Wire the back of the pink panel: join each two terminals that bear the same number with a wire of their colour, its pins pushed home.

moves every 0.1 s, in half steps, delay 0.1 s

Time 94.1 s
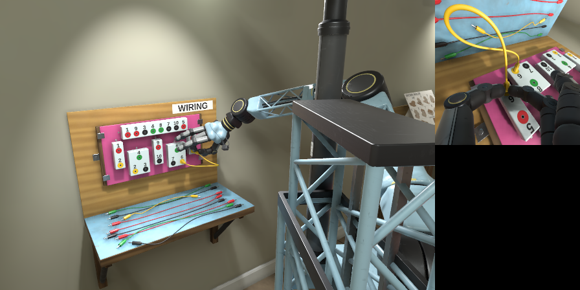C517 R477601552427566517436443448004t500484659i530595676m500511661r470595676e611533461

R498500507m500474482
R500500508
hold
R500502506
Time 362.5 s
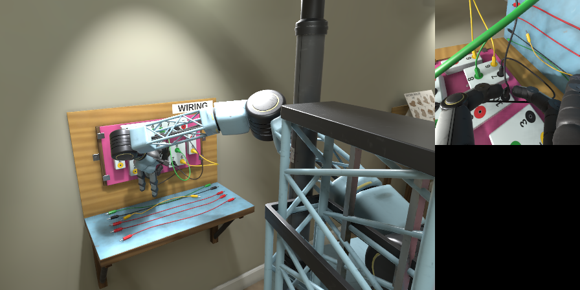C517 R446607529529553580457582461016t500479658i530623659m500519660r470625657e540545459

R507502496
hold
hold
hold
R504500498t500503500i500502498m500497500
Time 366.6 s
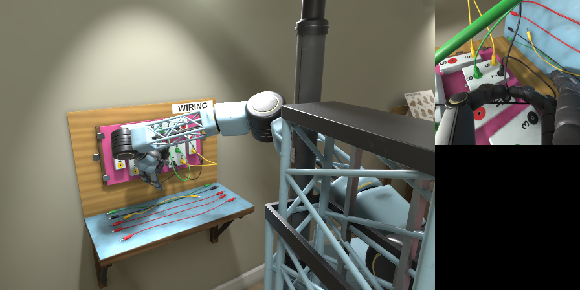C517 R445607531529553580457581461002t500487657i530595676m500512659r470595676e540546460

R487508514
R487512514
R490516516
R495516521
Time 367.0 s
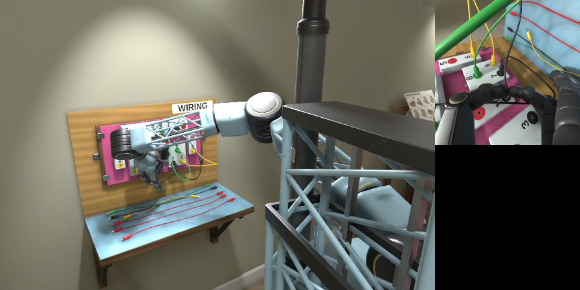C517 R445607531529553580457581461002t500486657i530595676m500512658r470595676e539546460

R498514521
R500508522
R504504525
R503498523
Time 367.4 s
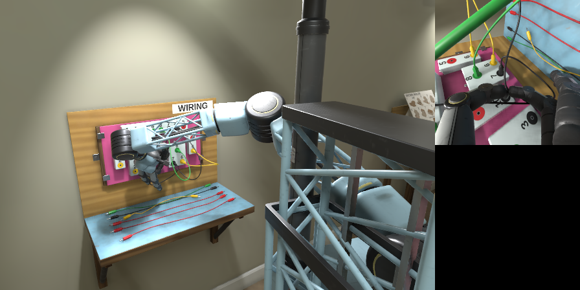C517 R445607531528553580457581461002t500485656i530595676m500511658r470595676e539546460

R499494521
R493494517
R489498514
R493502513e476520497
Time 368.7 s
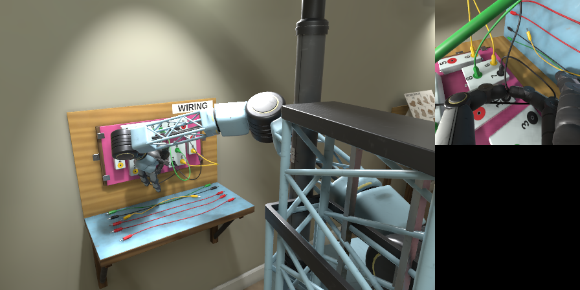C517 R445607531528553580457581461004t500485656i530606671m500512658r470606670e539546460

Rt500495502i500513490m500506502r500511492
Rm500502501r500504497
Rt500499500r500502499
R503500496m500499500
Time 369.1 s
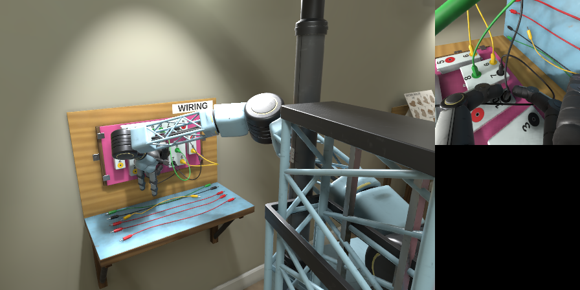C517 R444607532529553579457581461017t500479658i530623658m500519661r470624657e539547460

R505500493t500501500
R508498489
R509498486
R508498485
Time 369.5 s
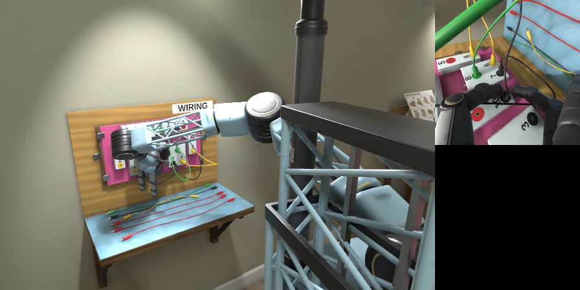C517 R445607531529553580457581461016t500479658i530625657m500519661r470625657e540546460

R508500485
R506500490
hold
hold
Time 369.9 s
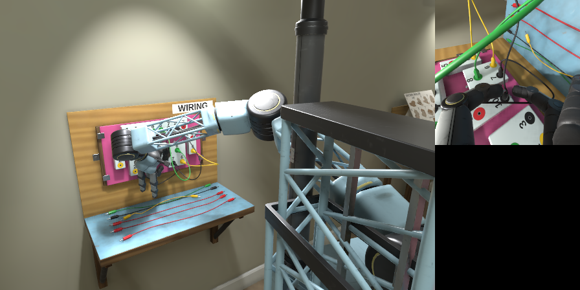C517 R446607528529553580457581461015t500480658i530625657m500519661r470625657e541544460

R503500501
hold
Rt500503500m500496500
Rt500505500m500494500
R504500498
Rt500504500m500494500
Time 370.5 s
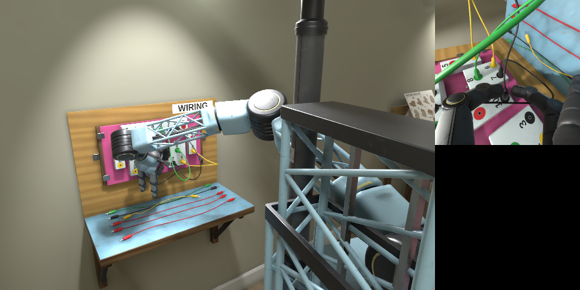C517 R446607528529554579457581461011t500482658i530625657m500516661r470625657e541544460

Rt500504500m500494500
Rt500504500m500494500
Rt500504499m500494499
Rt500505499m500494499
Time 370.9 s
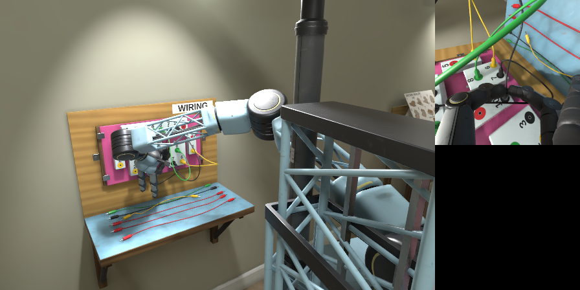C517 R446607528529554579457581461001t500486659i530625657m500510661r470625657e541544460

Rt500505499m500498499
Rt500501499m500497498
Rt500506496i500498502m500488493r500498502
Rt500512492i500495505m500479486r500494505
Rt500516489i500492507m500474481r500492507
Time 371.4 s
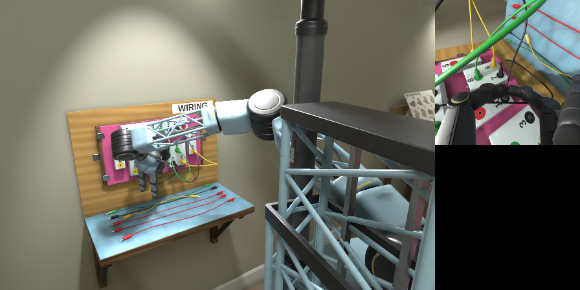C517 R446607528529553579457581461000t500488659i530624657m500508661r470625657e541544460

Rt500512492i500492507m500480486r500492506
Rt500508495i500492506m500485491r500492506
Rt500505497i500491506m500489494r500492506
R501502502t500503498i500494504m500493496r500492505
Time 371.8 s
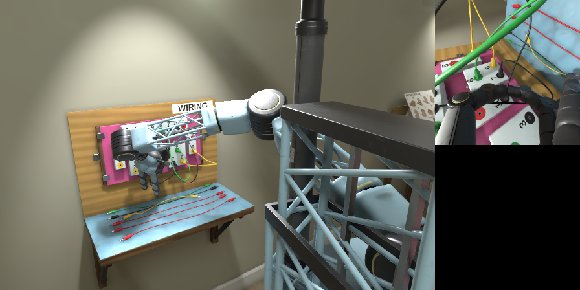C517 R446607528529553579457581461000t500489657i530615665m500506660r470615665e541544460

R500502504t500502498m500495497r500496503
R499502507r500501499
R499502512t500503499i500501499r500502498
R497502515i500503498r500504497
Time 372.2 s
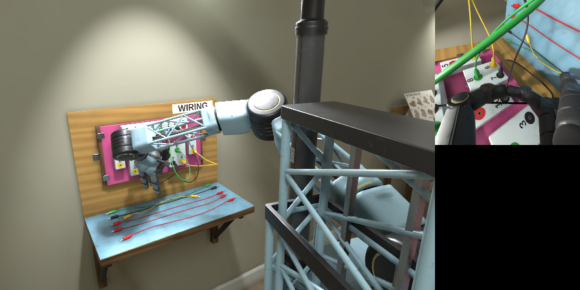C517 R446607529529553579457581461000t500488657i530609669m500506660r470609669e541544460

R496502518i500504497r500504497
R495504521i500504497r500504497
R493504522i500504497r500503498
R491504522r500503498e474524498
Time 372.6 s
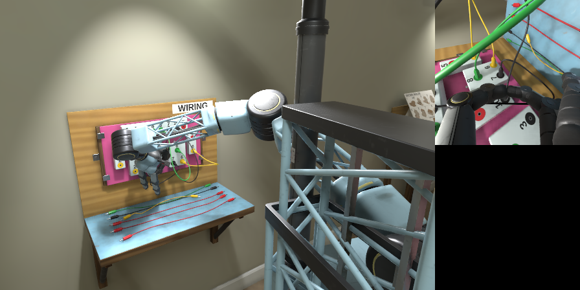C517 R446607529528553580457581461000t500488657i530613666m500507659r470613666e540545460

hold
hold
hold
R489504517
R485504514
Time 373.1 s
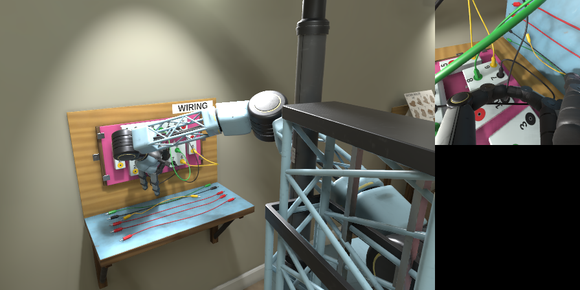C517 R446607529528553580457581461000t500489657i530615665m500508658r470616664e541545460

R486508516
R489512517
R495512521
R498510523
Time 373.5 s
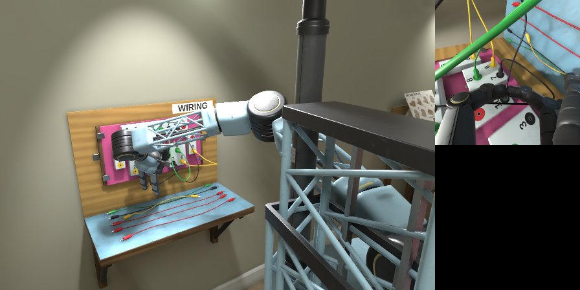C517 R446607529528553580457581461000t500488657i530615665m500507658r470616664e540546460

R501504524t500504499m500493499r500499500
R501500524t500505499i500499501m500492498r500498501
R500494522
R497492520i500497502m500490498r500498502
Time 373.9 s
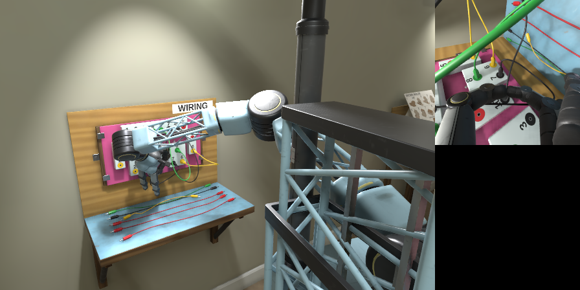C517 R446607529528553580457581461000t500488656i530615665m500507658r470615665e541545460

R493492517t500505498i500498501m500489497r500498502
R489496514
R493500513t500505497i500498501m500487495r500497502
R497504511
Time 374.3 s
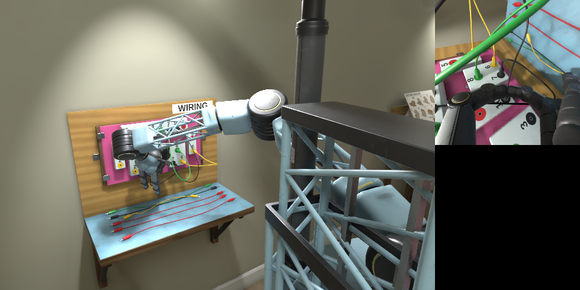C517 R446607529528553580458581460000t500489657i530613666m500508658r470613666e541544460

R499506512t500506496i500497502m500486494r500497502
hold
Rt500507496i500497502m500486494r500497502
hold
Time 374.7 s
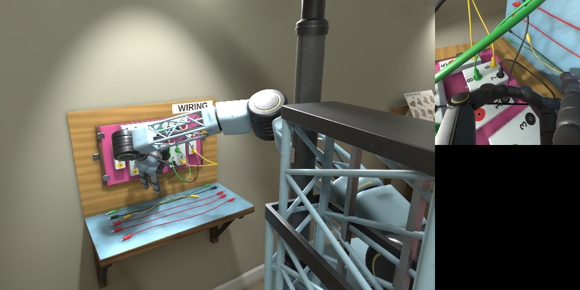C517 R446607529528553580457581461000t500489657i530609669m500507658r470609669e541544460

Rt500508496i500497502m500485493r500498501
R501502506
R504502503t500509495i500497502m500484492r500498501e481514498
R505500504t500508496m500485493r500498501
R504498507t500507497i500499500m500488495
R500498513t500504498i500502499m500492497r500501499
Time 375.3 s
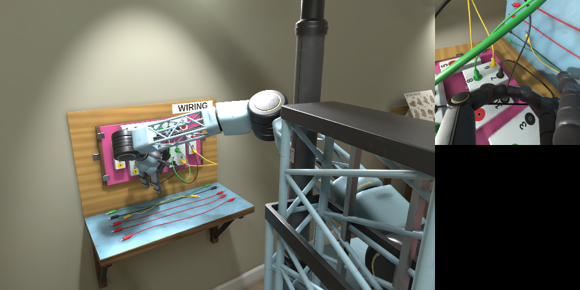C517 R446607529528553580457581461000t500489657i530606671m500506658r470607670e541545460

R496498522t500502499i500505497m500495499r500505497
R497498524t500503499i500507496m500494498r500507496
R498496523i500506496m500493498r500506496
R498502523i500505497m500493499r500504497
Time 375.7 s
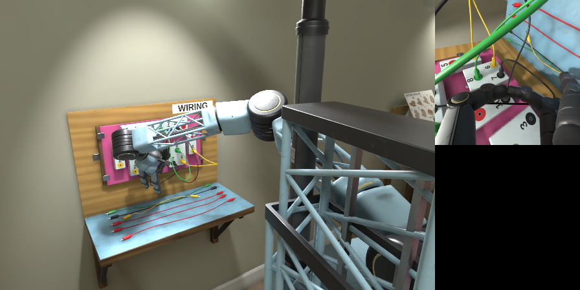C517 R446607529528554580458581460000t500489657i530610668m500508658r470610668e541545460

R498510521i500504497r500503498
R495512521r500503498
R494512519
R491512518
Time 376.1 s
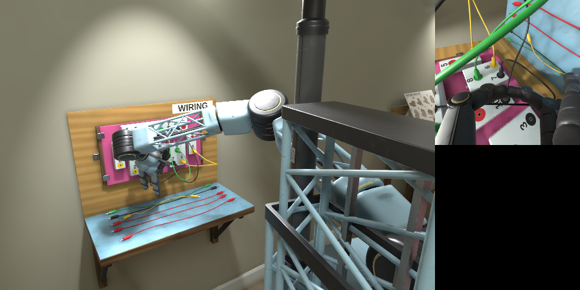C517 R446607529528553580457582461000t500489656i530615665m500508658r470615665e541545460

R488510515i500499500m500492499r500499500
R488504515t500504499i500498501m500492498r500498501
R490496516
R490496516t500506498i500498501m500491497r500498502
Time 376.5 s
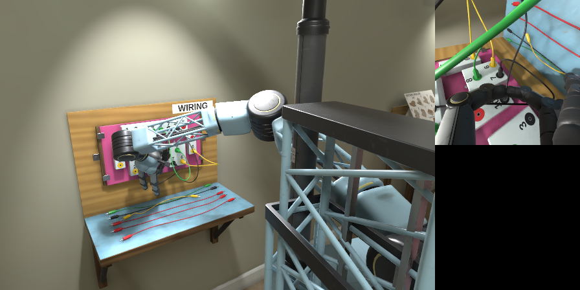C517 R446607529528553580457581461000t500488656i530614665m500506658r470614665e540545460

hold
R491500518t500506498i500498502m500489496r500497502
R494502519e477522498
R497502515t500507497i500497502m500487495r500497502
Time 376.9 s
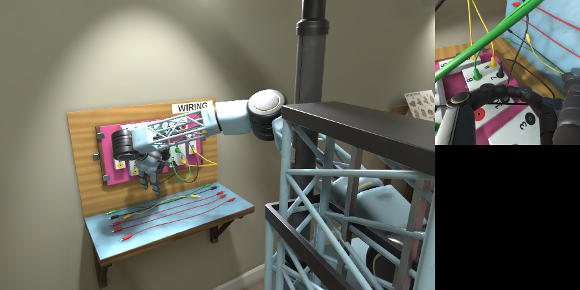C517 R446607529528553580457581461000t500488657i530612666m500507658r470612667e540545460

R497502513
R497502513t500508496i500497502m500486494r500498502
R497502513
Rt500505498m500490497
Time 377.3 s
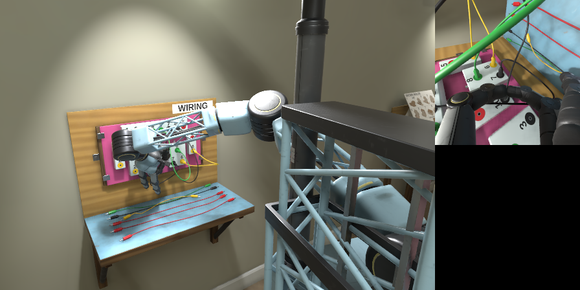C517 R446607529528553580457581461000t500489657i530609668m500507658r470610668e541545460

Rt500503499i500501499m500494499r500501499
Ri500504497r500504497
Rt500503499i500506496r500506496e479528502
Re483542511
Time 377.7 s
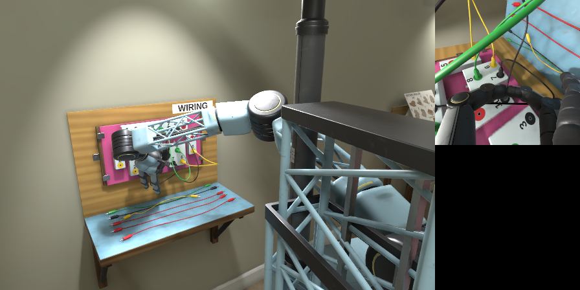C517 R446607529528553580457581461000t500488657i530611667m500507659r470611668e541545460

Ri500504498r500504497e485552514
Re484552513
Re483552511
Ri500503498e483552511
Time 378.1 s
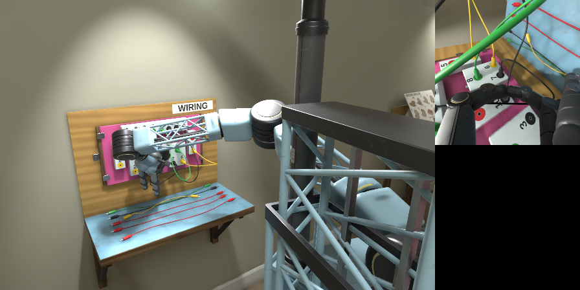C517 R446607529528554580457581460000t500488657i530616664m500507659r470616664e543552464

Rt500502499i500503497m500495499r500501499e480542506
R499504512t500498500i500504496m500501500r500503497
R500502509t500491501i500505496m500510501r500507494e476496488
R502500504t500489502i500510491m500513502r500508494e477486485
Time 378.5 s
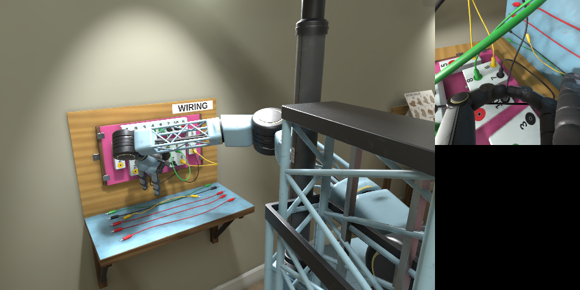C517 R446607529528553580457581461000t500487657i530616665m500508658r470617663e544558467

R503496492t500490501i500509492m500512502e478484484
R505492475t500494500i500505496e481482485
R506486463t500498500i500505496m500503500e482462478
R505478453i500503497e479452472
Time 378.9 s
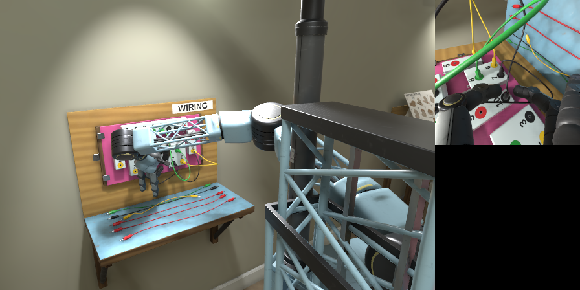C517 R446606527529553580457581461021t500477658i530623659m500521660r470625657e543554465

R499472442m500499500e475444464
R494474431i500502498e468448460
R494478422e466444455
R499484415499504503500e466450457
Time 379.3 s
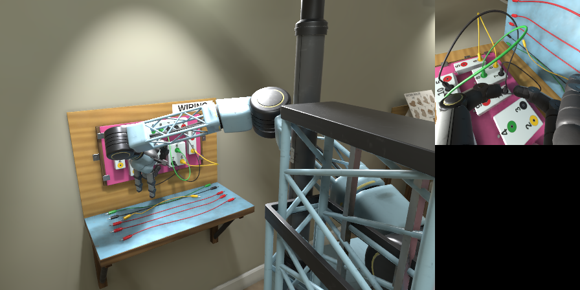C517 R445601515528553580457582461021t500477658i530622659m500521660r470625657e542542460

R512492418499510507500e475450456
R531502424500514513500e493456468
R554506434500518518500e510456477
R581512447500522522500e530448480
